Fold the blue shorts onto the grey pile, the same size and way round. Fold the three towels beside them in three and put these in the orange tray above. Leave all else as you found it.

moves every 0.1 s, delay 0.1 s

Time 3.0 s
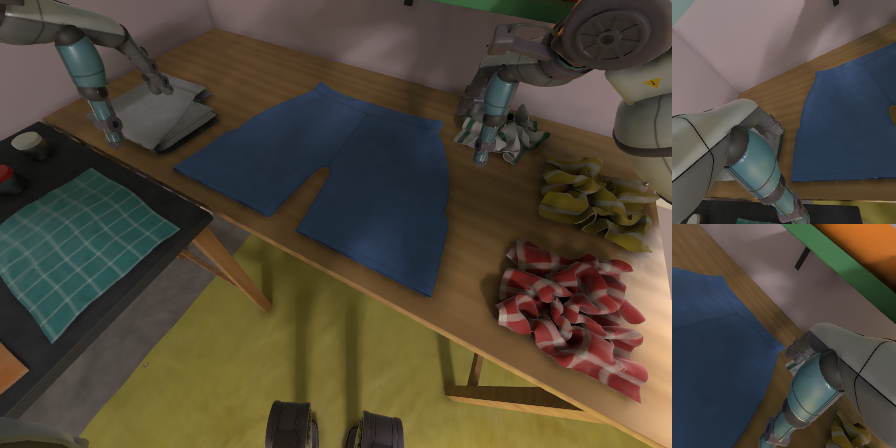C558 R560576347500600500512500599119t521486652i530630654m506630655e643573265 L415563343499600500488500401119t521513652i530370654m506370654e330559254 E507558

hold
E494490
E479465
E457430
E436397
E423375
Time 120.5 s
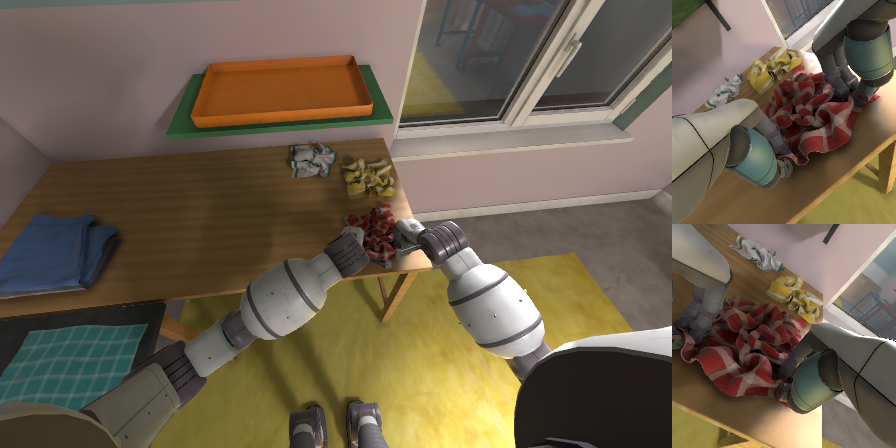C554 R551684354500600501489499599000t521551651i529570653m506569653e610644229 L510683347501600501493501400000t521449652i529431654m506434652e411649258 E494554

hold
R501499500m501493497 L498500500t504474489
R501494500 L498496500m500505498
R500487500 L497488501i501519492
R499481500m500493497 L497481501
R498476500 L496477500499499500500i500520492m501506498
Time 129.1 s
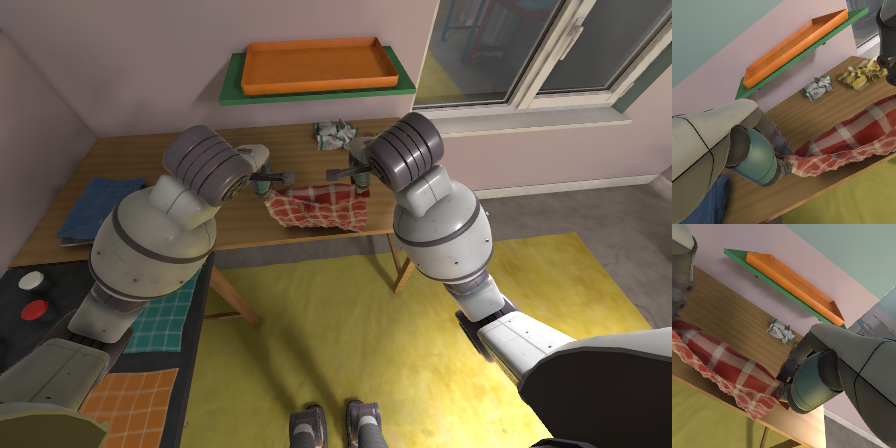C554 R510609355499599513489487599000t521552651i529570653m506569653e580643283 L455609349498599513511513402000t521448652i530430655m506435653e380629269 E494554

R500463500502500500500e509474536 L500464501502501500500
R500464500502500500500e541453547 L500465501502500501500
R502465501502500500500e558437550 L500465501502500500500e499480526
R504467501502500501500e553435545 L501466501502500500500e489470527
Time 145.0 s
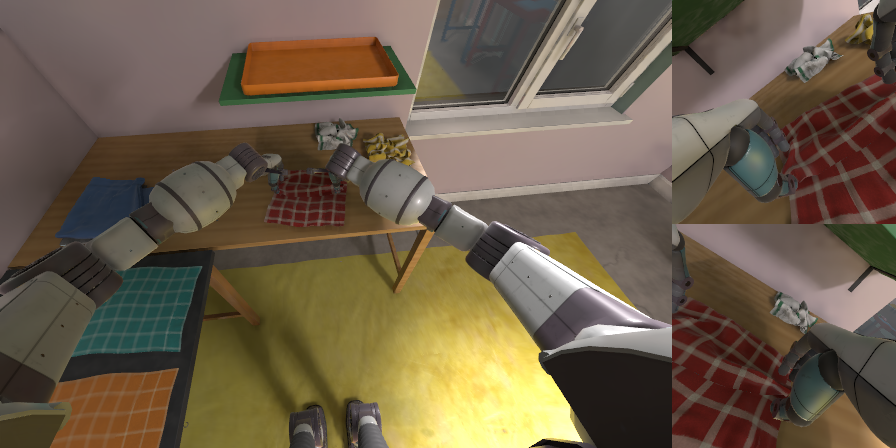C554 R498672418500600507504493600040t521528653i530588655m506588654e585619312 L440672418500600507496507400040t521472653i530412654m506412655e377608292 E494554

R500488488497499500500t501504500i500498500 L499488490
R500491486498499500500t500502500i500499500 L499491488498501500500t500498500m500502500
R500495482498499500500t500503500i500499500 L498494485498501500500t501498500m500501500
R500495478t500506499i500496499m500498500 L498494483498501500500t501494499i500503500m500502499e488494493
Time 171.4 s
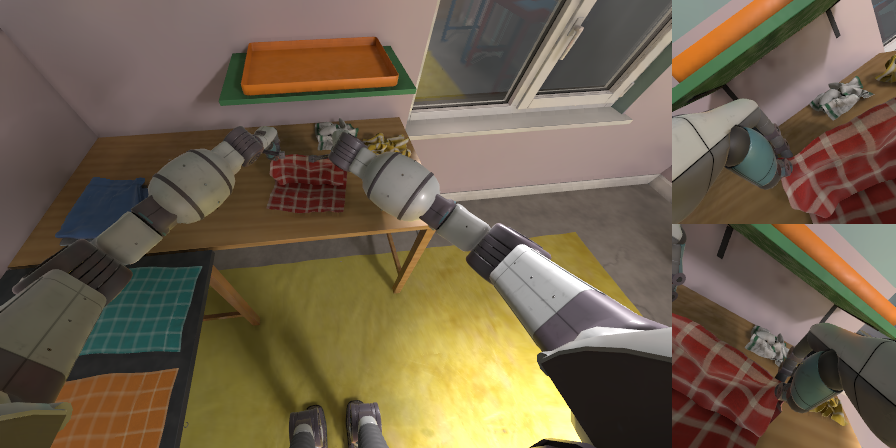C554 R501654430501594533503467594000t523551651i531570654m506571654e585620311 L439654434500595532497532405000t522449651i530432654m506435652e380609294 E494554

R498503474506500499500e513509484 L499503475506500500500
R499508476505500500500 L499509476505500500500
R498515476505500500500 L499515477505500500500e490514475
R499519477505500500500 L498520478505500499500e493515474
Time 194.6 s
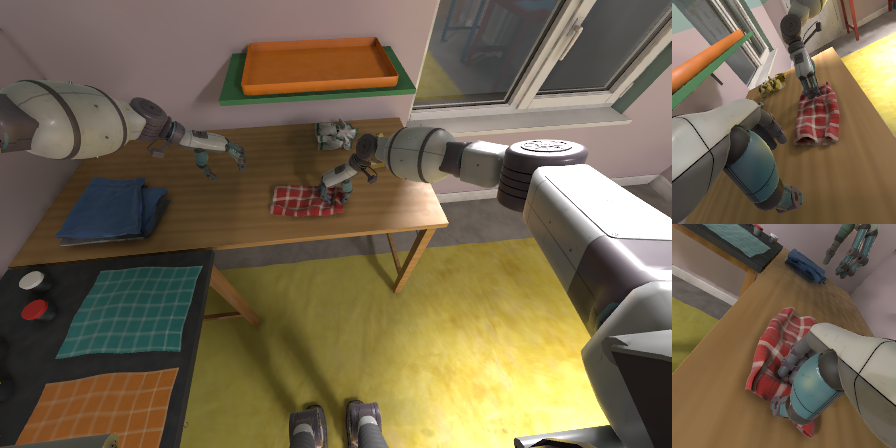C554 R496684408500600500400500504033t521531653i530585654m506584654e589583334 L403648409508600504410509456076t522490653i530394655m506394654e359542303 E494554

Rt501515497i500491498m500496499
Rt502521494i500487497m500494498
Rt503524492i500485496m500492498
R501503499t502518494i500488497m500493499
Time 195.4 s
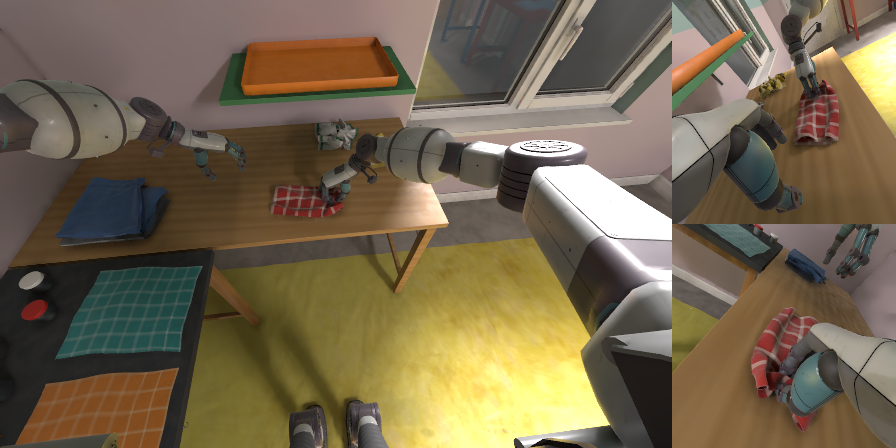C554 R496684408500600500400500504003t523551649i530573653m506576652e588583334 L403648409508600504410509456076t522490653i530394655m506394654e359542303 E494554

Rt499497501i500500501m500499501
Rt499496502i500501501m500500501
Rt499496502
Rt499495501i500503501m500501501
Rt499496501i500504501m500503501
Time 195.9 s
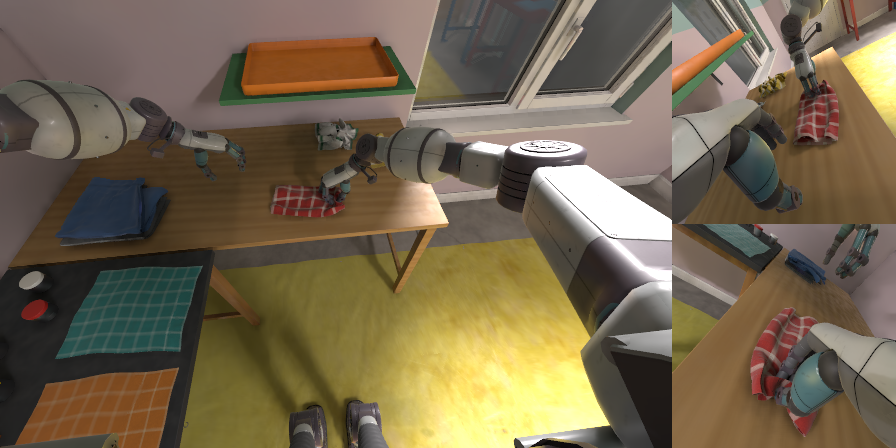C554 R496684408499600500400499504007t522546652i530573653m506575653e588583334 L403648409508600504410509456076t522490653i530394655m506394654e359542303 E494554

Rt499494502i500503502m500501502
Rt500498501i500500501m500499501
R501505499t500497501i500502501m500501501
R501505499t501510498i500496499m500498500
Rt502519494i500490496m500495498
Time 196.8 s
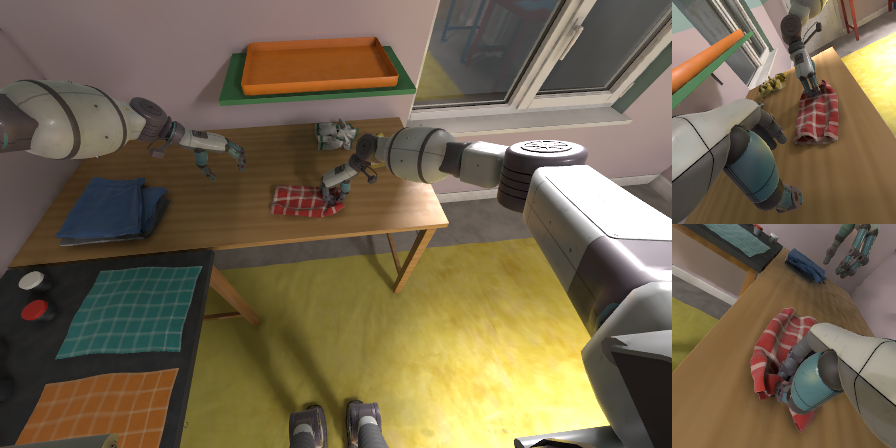C554 R496684408500600500400500504001t522550651i530571653m506572652e589583334 L403648409508600504410509456076t522490653i530394655m506394654e359542303 E494554

Rt502523490i499483494m500494498
R501505499t502524490m500493498
hold
Ri498483493
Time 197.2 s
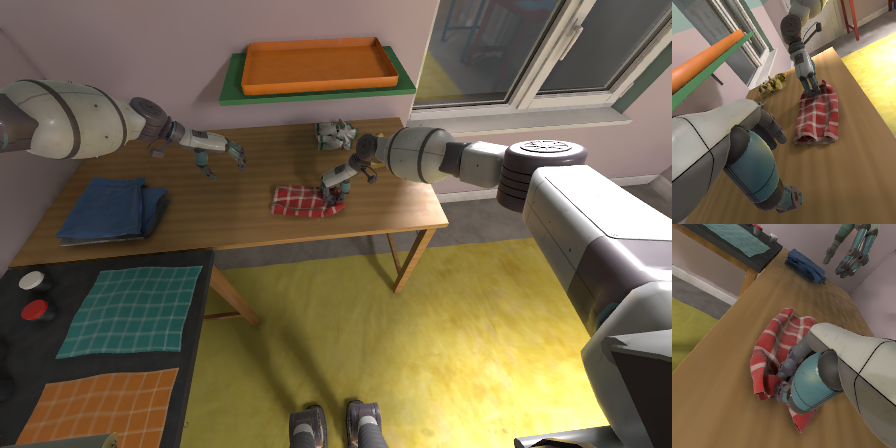C554 R496684408499600500400499504001t522549652i531570654m506571653e588583334 L403648409508600504410509456076t522490653i530394655m506394654e359542303 E494554

Rt503525489m500493497
hold
hold
R500499500
R500496500
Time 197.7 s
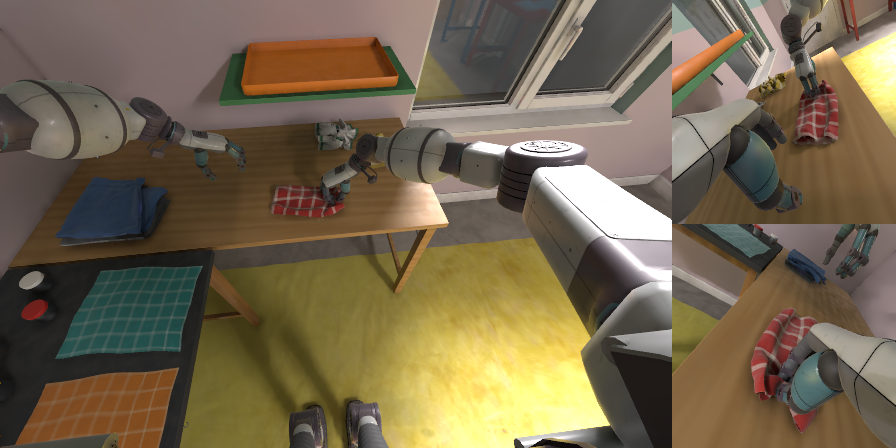C554 R496684408499600500400499504001t521550652i529570654m506571653e589583334 L403648409508600504410509456076t522490653i530394655m506394654e359542303 E494554

R500491500
R499485500
R498480499
R497478498
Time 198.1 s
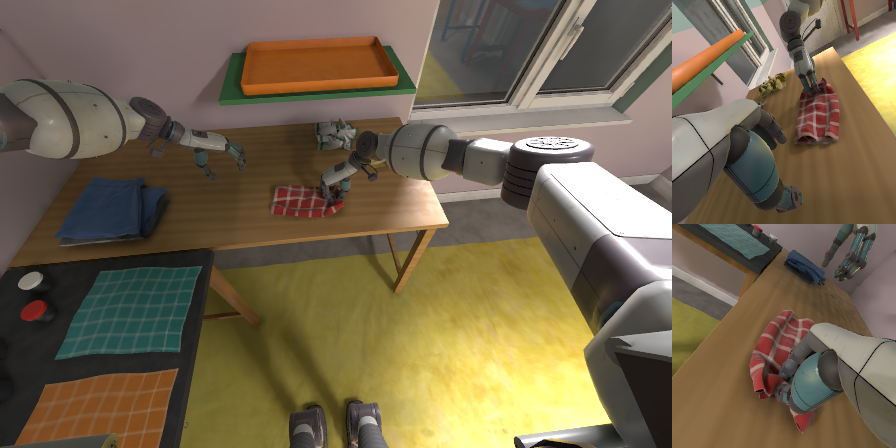C554 R496681408500600500400500504001t521550652i528570654m506571653e590581334 L403648408508600504410509456076t522490653i530394655m506394654e359541302 E494554

R496477498e504484504
R495477499
R495478499
R495480498499501501500
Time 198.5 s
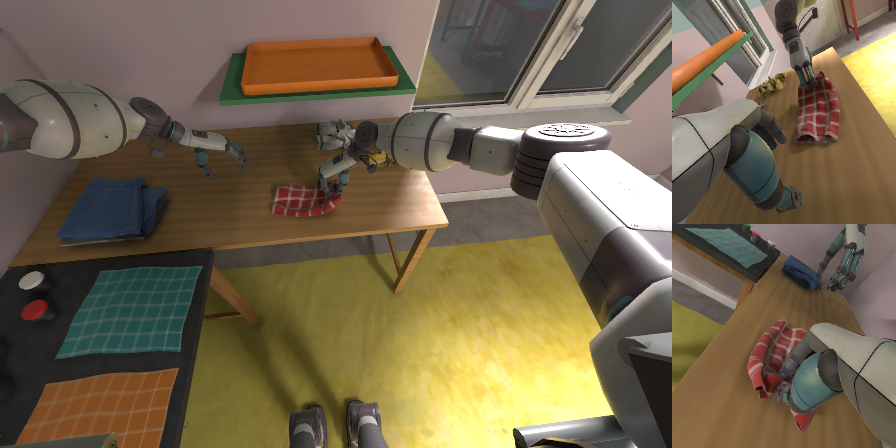C554 R495673408500600501400500504001t521550652i528570654m506571653e592575335 L403648409508600504410509456076t522490653i530394655m506394654e359542303 E494554

R494479497499502501500
R494477498500503502500
R493478498500503502500e507487501
R492481497500503502500e505488501
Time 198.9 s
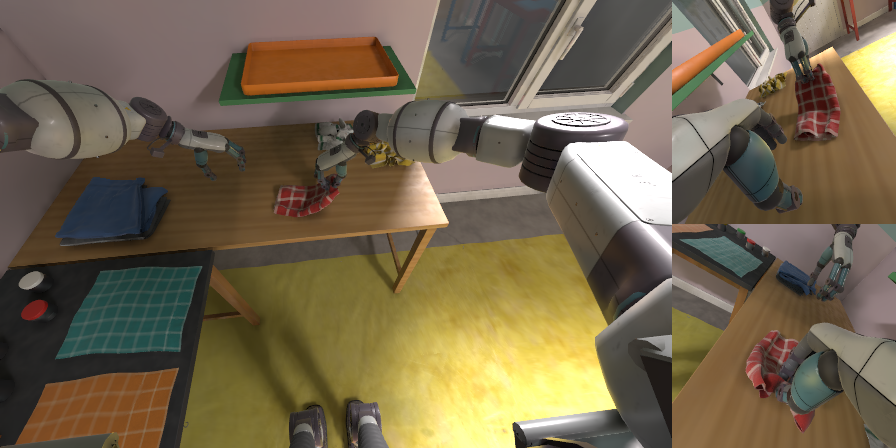C554 R492662407499600500400499506001t521550652i528570654m506571653e595571336 L403648409508600504410509456076t522490653i530394655m506394654e359542303 E494554

R489479497500503502500e504488502
R489478498500503503500e504489501
R489480497499503503500
R489481497500503502500
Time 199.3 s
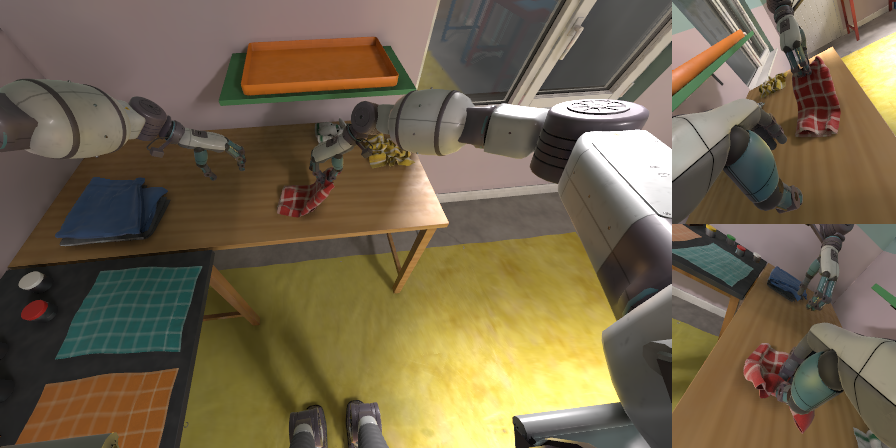C554 R488654406496600501401496510001t521550652i528570654m506571653e597565336 L403648409508600504410509456076t522490653i530394655m506394654e359542303 E494554

R488481497500502502500
R489484497500502502500
R492488498500502502500
R494491499
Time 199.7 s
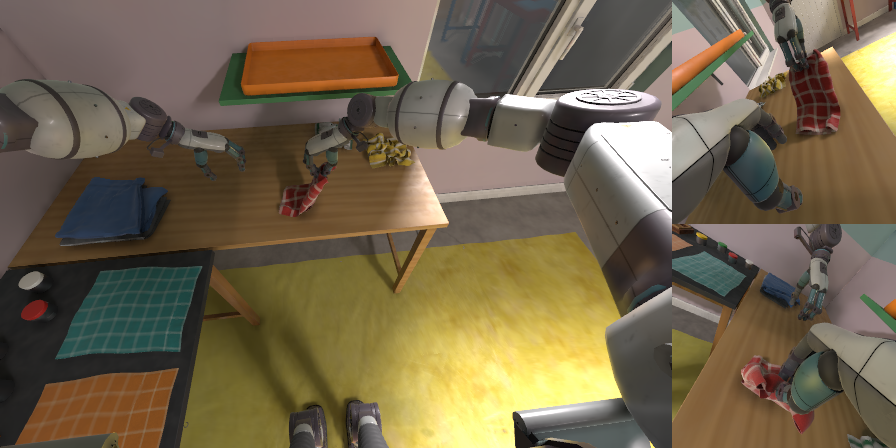C554 R484647405493600501401493513001t521550652i528570654m506571653e597562337 L403648409508600504410509456076t522490653i530394655m506394654e359542303 E494554

R497495499
hold
hold
hold
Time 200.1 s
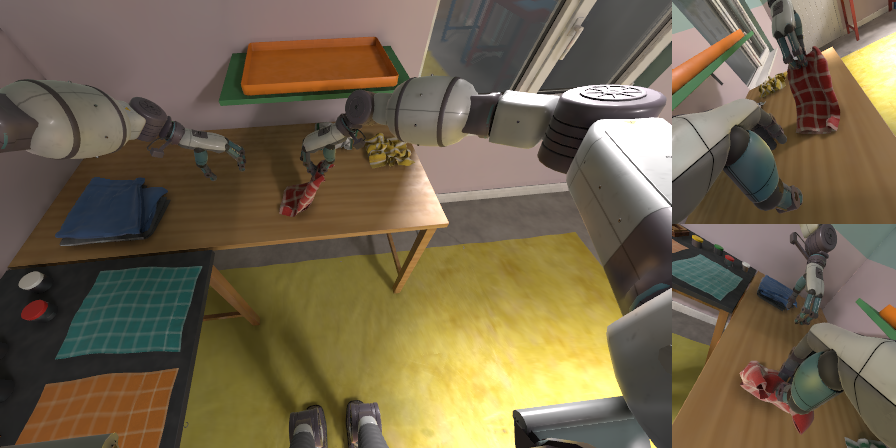C554 R482644404492600501401492515001t521550652i528570654m506571653e597561337 L403648408508600503410509456076t522490653i530394655m506394654e359542303 E494554

R500493500500502501500
R499485500500503501500e505487500
R499475500501505502500
R499469500501506502500
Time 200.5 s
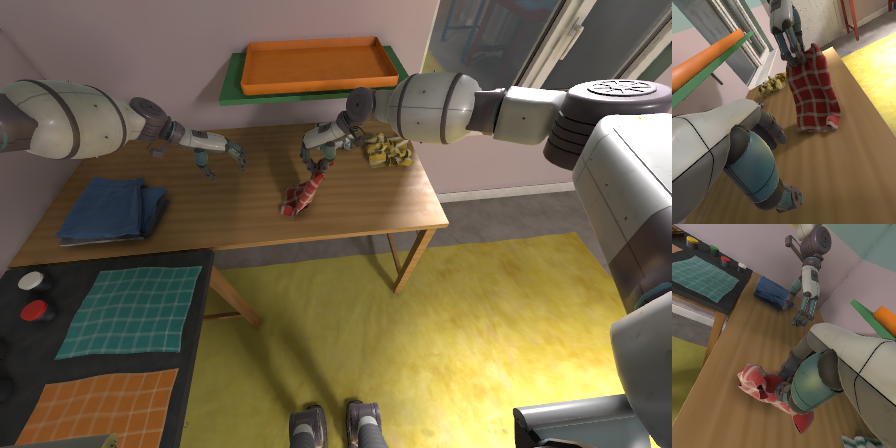C554 R482640404491600502402491517001t521550652i528570654m506571653e598559336 L403648408508600503410509456076t522490653i530394655m506394654e359542303 E494554

R500464499500508503500
R500458500500508503500e513472496
R500456500501509504500e513469495
R500457500502510504500e513468494
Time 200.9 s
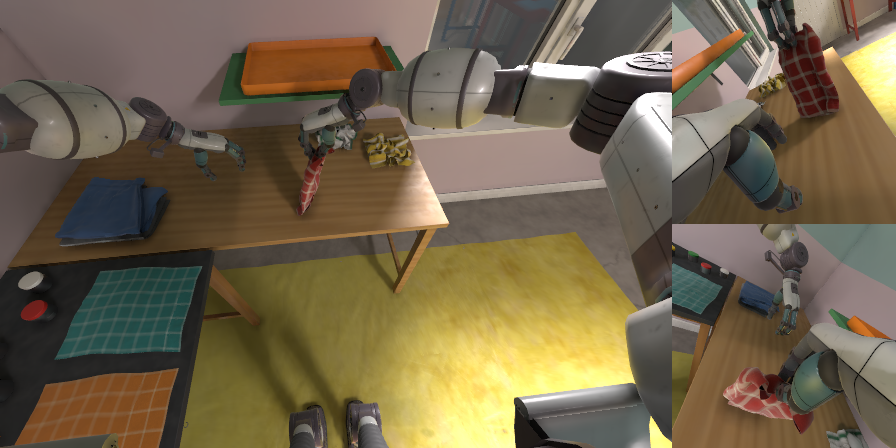C554 R481625404487599504405486528001t521550651i528570654m506571653e603550335 L403648408508600503410509456076t522490653i530394655m506394654e359542303 E494554

R502459500503512505500e515468492
R502460501504514506500
R504460502504516506500
R504460501504516506500
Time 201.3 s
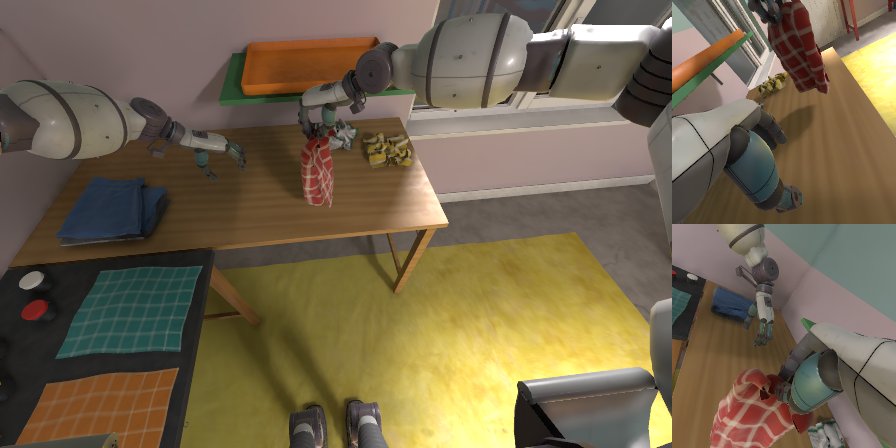C554 R482608405481598511412478543001t521550651i528570654m506571653e609537333 L403649409508600503410509456076t522490653i530394655m506394654e359542303 E494554

R504460501504516506500
R504461502505515506500
R505462503505515506500i501482493
R506461504505516506500
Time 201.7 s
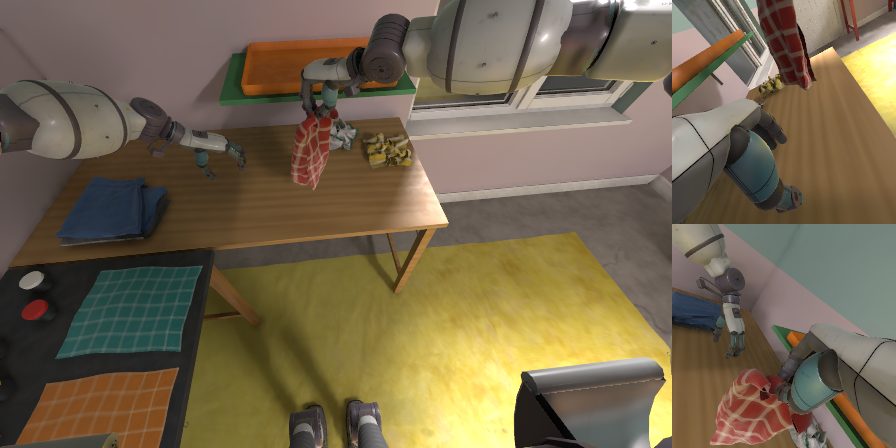C554 R483592407477595522425468559001t521550651i529570654m506572653e614528329 L403649409508600503410509456076t522490653i530394655m506394654e359542303 E494554

R506461504505516507500
R507460504505516507500m501492497e509506494
R507461504505516506500e506502496
R506459504506516505500e502498499
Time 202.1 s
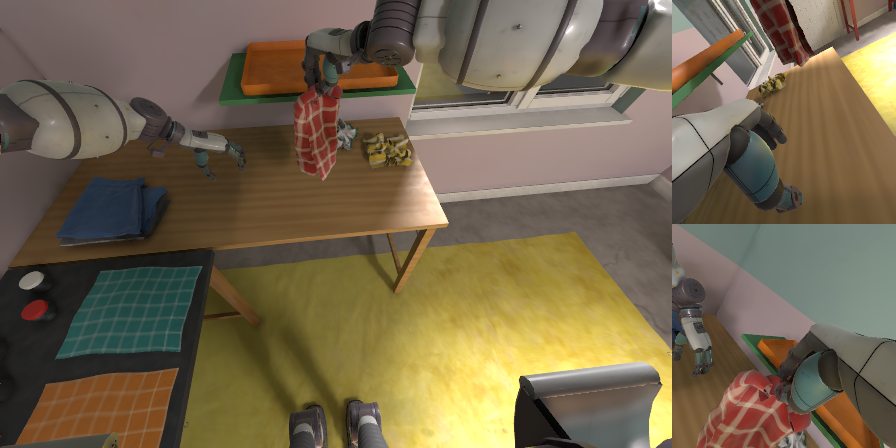C554 R486576408474591533443458571001t521550652i531570654m506572654e619531326 L403649409508600503410509456076t522490653i530394655m506394654e359542303 E494554

R506460504507516504500t504526489e499497501
R507460506507516503500e496494502
R508459507507516502500e493490503
R509459507507516502500e492488504
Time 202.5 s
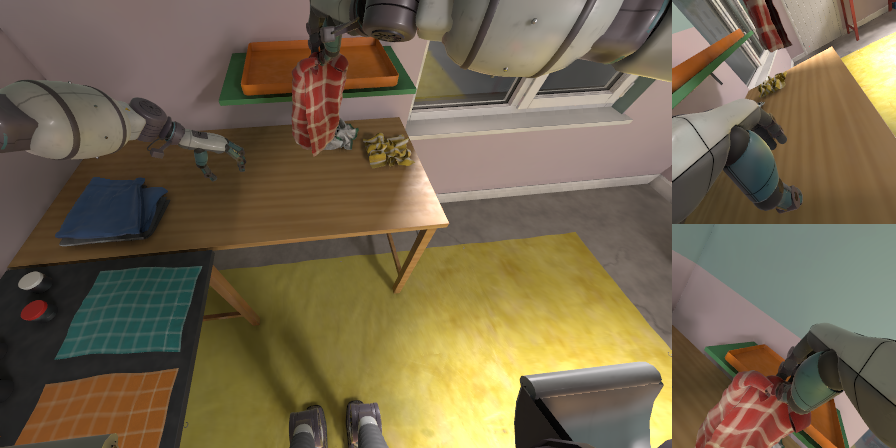C554 R489559411478586546463449577001t521550652i531570654m506572654e620530325 L403648408508600503410509456076t522490653i530394655m506394654e359542303 E494554

R510462507507515501500e491488505
R511461509507515501500e490487506
R510463509506514501500e489486505
R509468508505513501500e489487505
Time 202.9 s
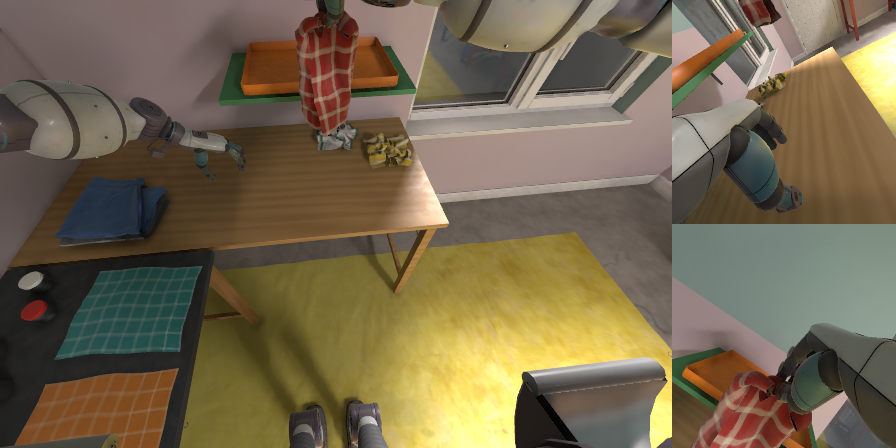C554 R493545414485581557478441578001t521550652i531570654m506572654e617525327 L403648408508600503410509456076t522490653i530394655m506394654e359542303 E494554

R508475507504510501500m500491496e490489504
R506482505504508501500
R503490503
R501496501
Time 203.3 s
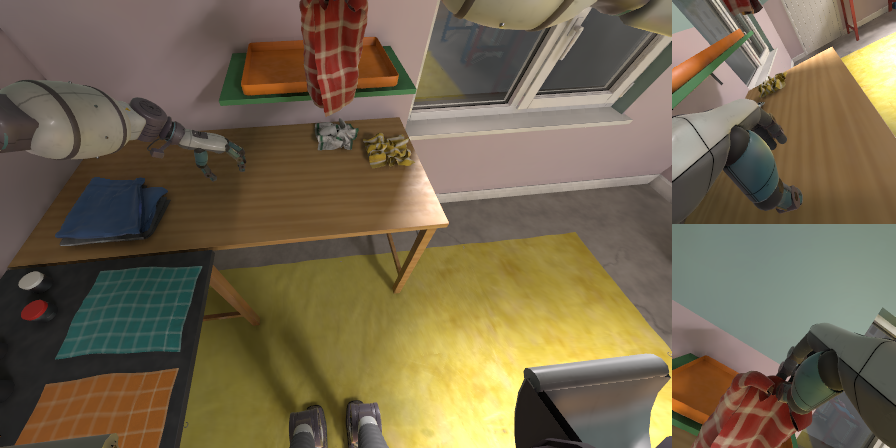C554 R497533417493577564492436576001t521550652i531570654m506572654e614521328 L403649408508600503410509456076t522490653i530394655m506394654e359542303 E494554

hold
hold
hold
hold
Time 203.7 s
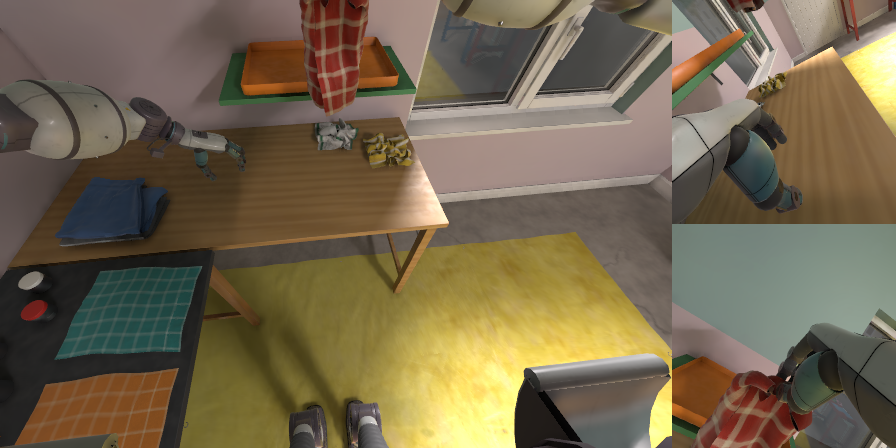C554 R497533417493577564492436576001t521550652i531570654m506572654e613521328 L403648408508600503410509456076t522490653i530394655m506394654e359542303 E494554

L501500500
L504501501501500499500
L510503501502499497500
L516505501503498496500
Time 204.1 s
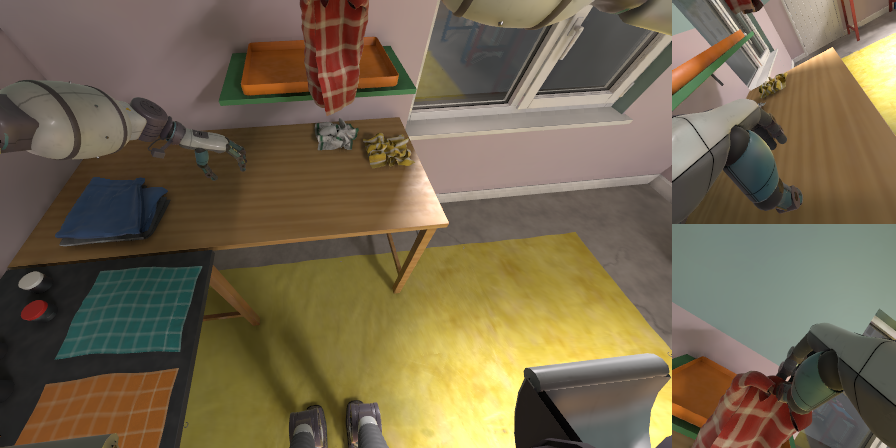C554 R497533417493576564492436576001t521550652i531570654m506572654e613521328 L404648409509600504411510456076t522490653i530394655m506394654e359542303 E494554

L521507501504497494500
L526506502506496493500
L529506503507495492500
L532504502507493491500
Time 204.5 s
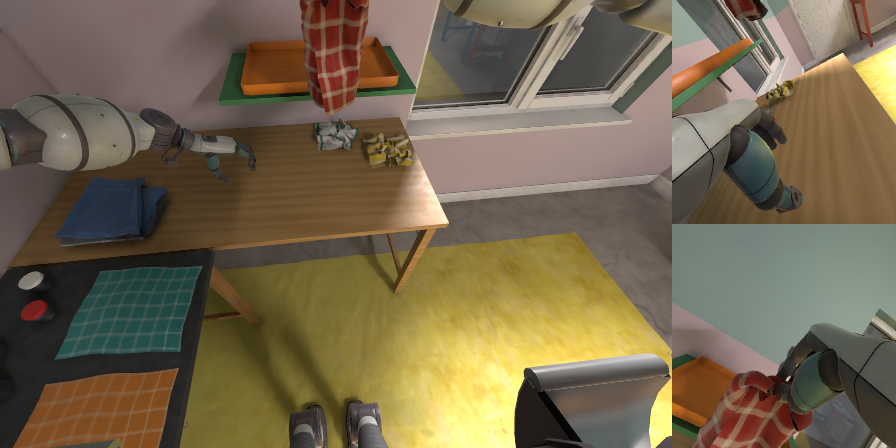C554 R497533417493577564492436576001t521550652i531570654m506572654e613521328 L414651410516598511414519453076t522490653i530394655m506394654e358546301 E494554

L533502502507492489500
L533500502508490489500
L531498502508488489500
L527496501507486490500
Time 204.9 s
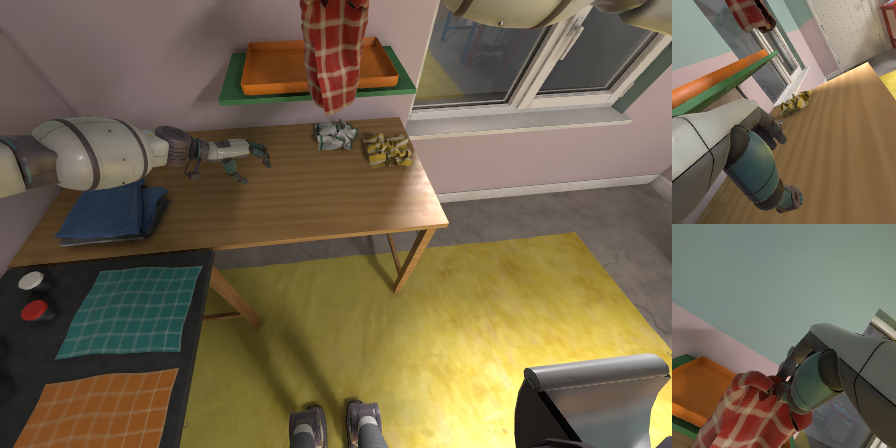C554 R497533417493577564492436576001t521550652i531570654m506572654e613521328 L427651411527594523424535446076t522490653i530394655m506394654e355555297 E494554

L523493499506485490500
L518492497506484491500
L512490495505483492500
L506490493503482493500
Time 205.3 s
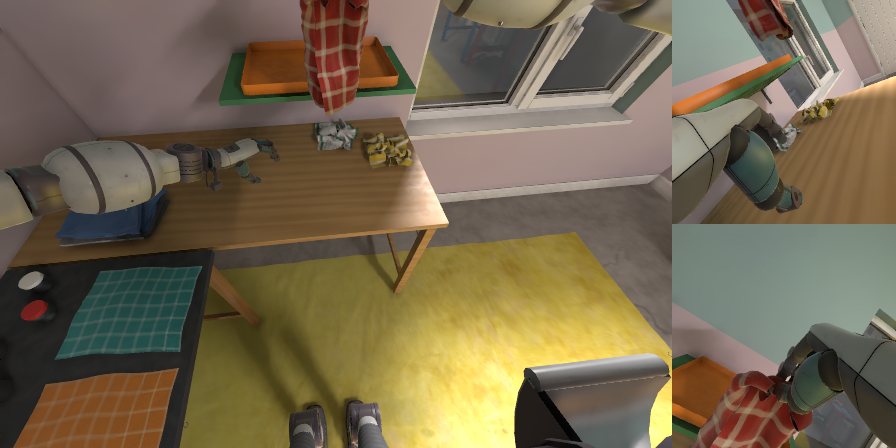C554 R497533417493577564492436576001t521550652i531570654m506572654e613521328 L436648411532588536441548435076t522490653i530394655m506394654e351565290 E494554

L501489490501482494500e489524473
L496491486499482496500e489524471
L492491483497483498500e489523470
R500500500 L489492479496484499500e490521469
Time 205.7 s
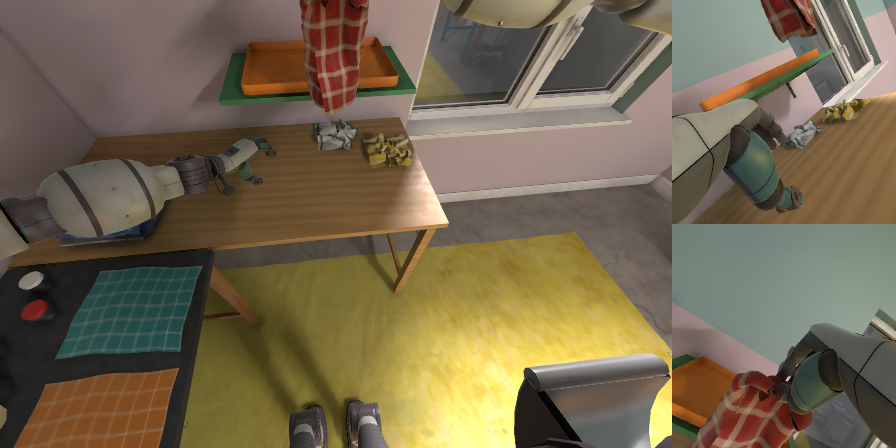C554 R497533417493577564492436576001t521550652i531570654m506572654e613521328 L436644408528586543463551423076t522490653i530394655m506394654e346573279 E494554

L486493476495485500500e490518470
L485494473493486501500e491515470
L484496470492488502500e491512472
L485494469492489503500e492509473
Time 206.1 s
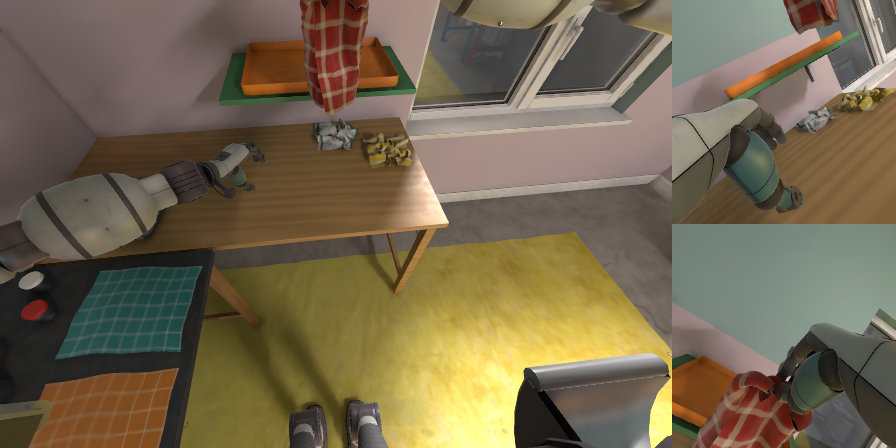C554 R497533418493577564492436576001t521550652i531570654m506572654e613521328 L430642397519589540479544413076t522490653i530394655m506394654e342581268 E494554

L485495467491491504500e492506475
L486496466491492504500e493505477
L487496467491494504500e493503479
L488497469491495504500e494503481
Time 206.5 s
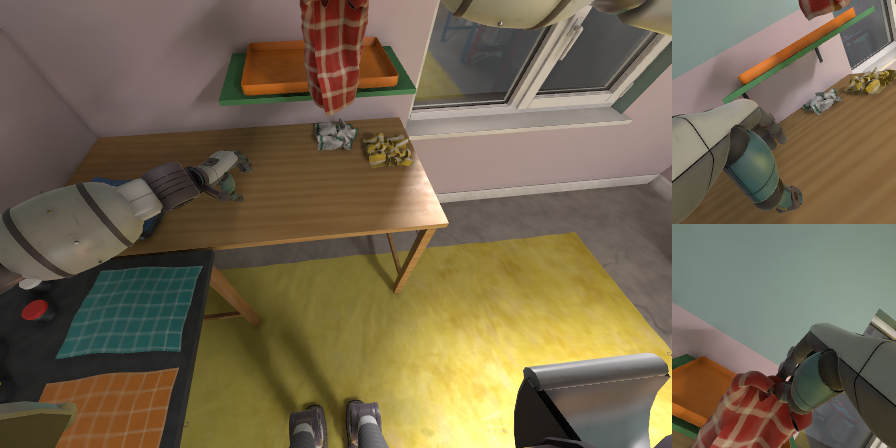C554 R497533418493577564492436576001t521550652i531570654m506572654e613521328 L423640384510594532489533406076t522490653i530394655m506394654e339583257 E494554

L490496472492496504500e495501484
L491496474493497504500e496500487
L494497478494498503500e497500489
L495498482495499503500e498500492
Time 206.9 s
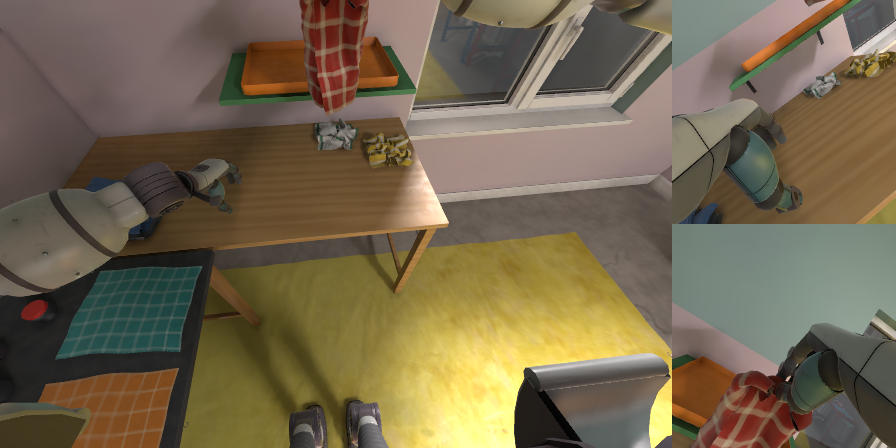C554 R497533417493576564492436576001t521550652i531570654m506572654e613521328 L419638373505597523492524403076t522490653i530394655m506394654e337584250 E494554

L496497487496499502500e499500494
L497499492
L499500496
hold
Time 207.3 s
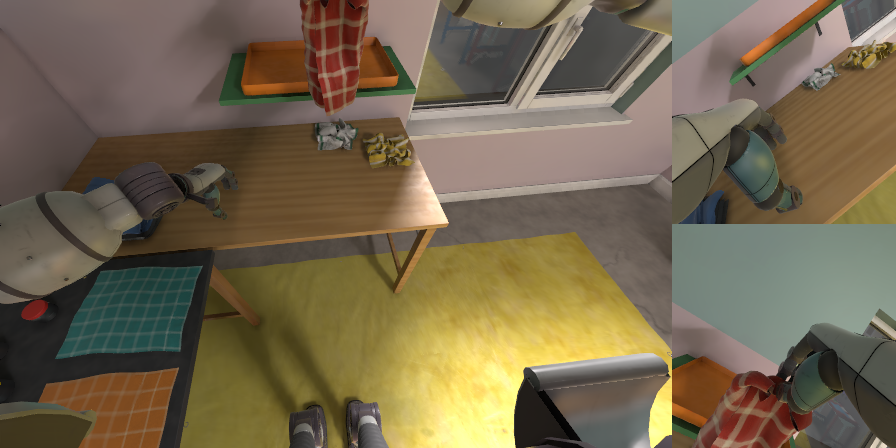C554 R497533418493577564492436576001t521550652i531570654m506572654e613521328 L418638367502598518493518402076t522490653i530394655m506394654e336584247 E494554

hold
hold
R500496501
R501492503
R501488505
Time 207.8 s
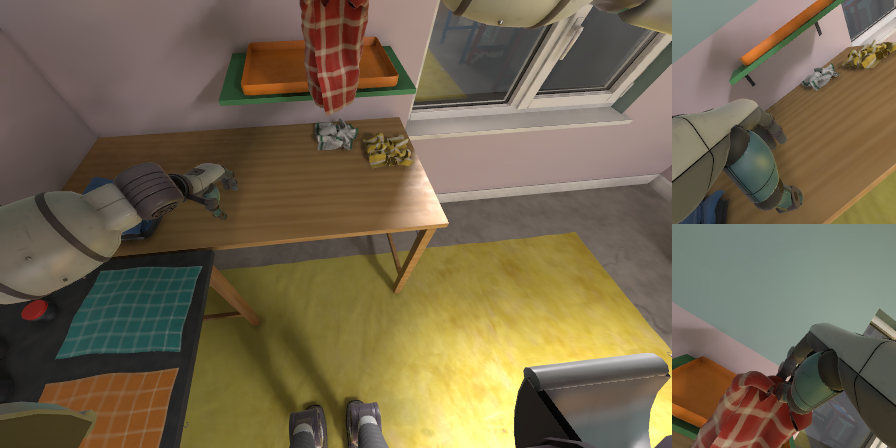C554 R497532418493577564492436576001t521550652i531570654m506572654e613521328 L418638367502598518493518402076t522490653i530394655m506394654e336584246 E494554

R501486506
R501484506
R501483505
R501486505e497490500
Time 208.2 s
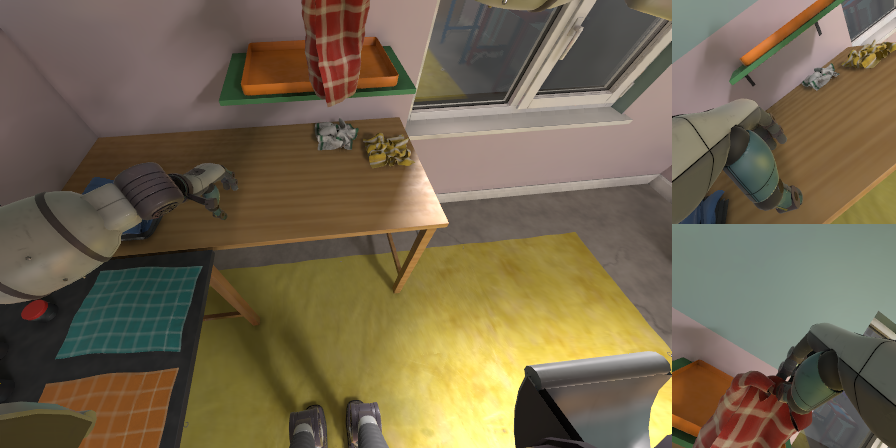C554 R497527420493577564492436576001t521550652i531570654m506572654e612519328 L418638367502598518493518402076t522490653i530394655m506394654e336584246 E494554

R500490504e497491500
R500495502e498495500
Re499499500
hold
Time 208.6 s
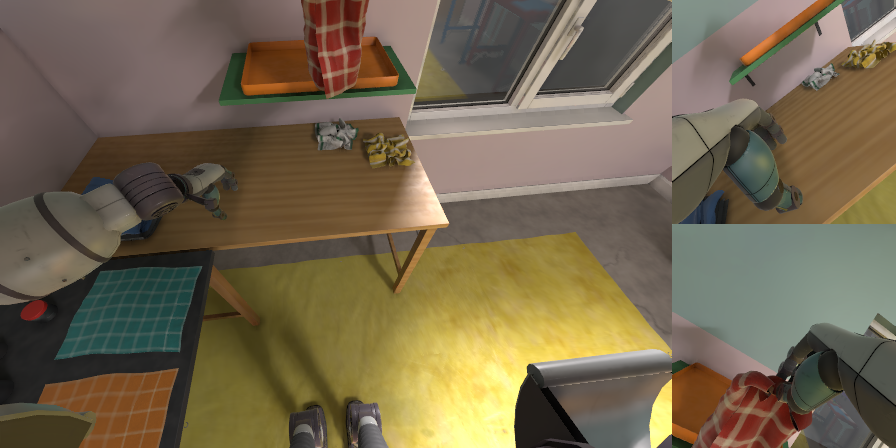C554 R497523421493577564492436576001t521550652i531570654m506572654e612516328 L418637367502598518493518402076t522490653i530394655m506394654e336584246 E494554

L501501500
hold
hold
hold
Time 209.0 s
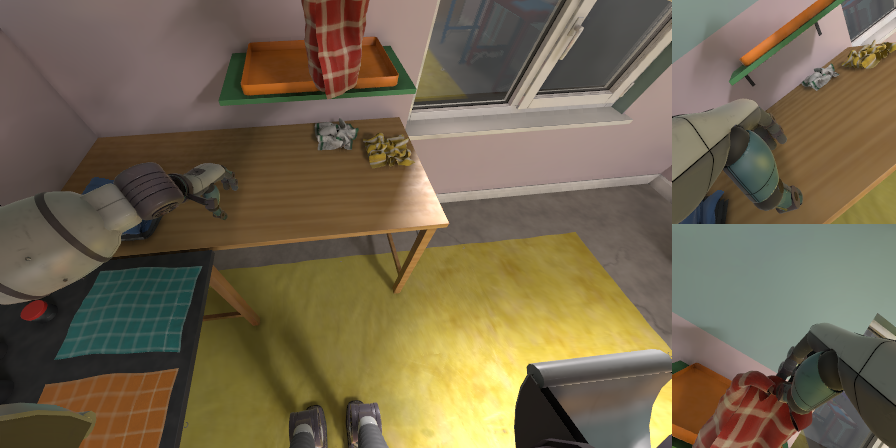C554 R497523421493577564492436576001t521550652i531570654m506572654e612516328 L418637367502598518493518402076t522490653i530394655m506394654e336584246 E494554

R500499500500501499500
hold
R499499499500500500500
R500500500
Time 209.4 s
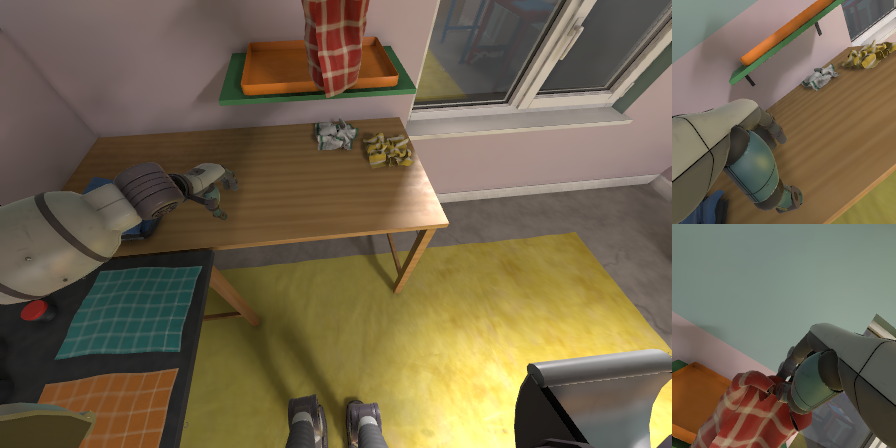C554 R498522421494577564492436576001t521550652i531570654m506572654e611515328 L418637367502598518493518402076t522490653i530394655m506394654e336584246 E494554

hold
hold
B501499500
B507495500
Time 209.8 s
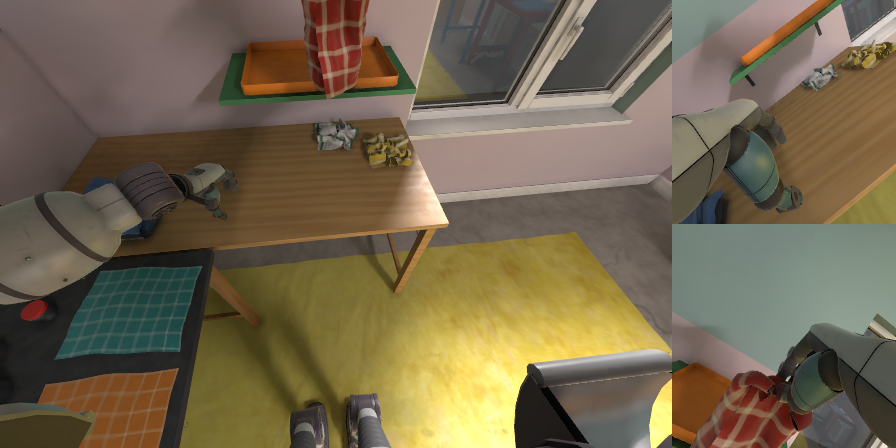C554 R498522421494577564492436576001t521550652i531570654m506572654e611515328 L418638367502598518493518402076t522490653i530394655m506394654e336584246 E494554

R500500500 B518488501
B530480501
L502502505499500501500 B541473501
L503503506 B548468501
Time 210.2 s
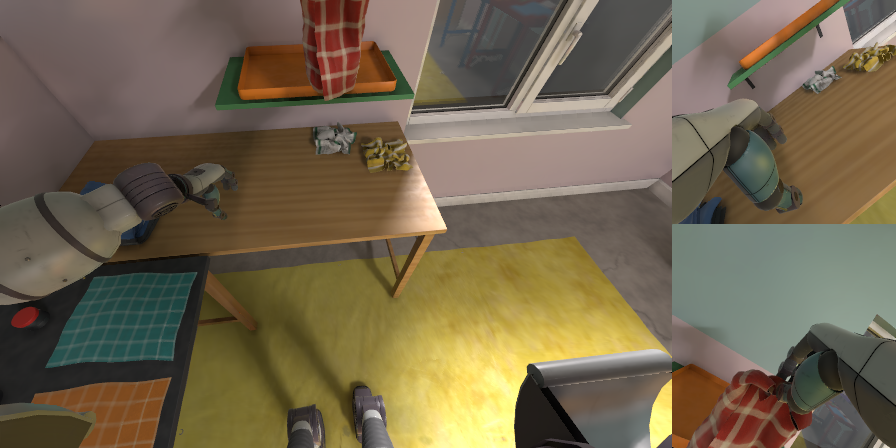C554 R498521421494576565492435576001t521550652i531570654m506572654e611516328 L418637367502598518493518402076t522490653i530394655m506394654e336584246 E494554

B553465501
B554464502
B551466502
B545470502
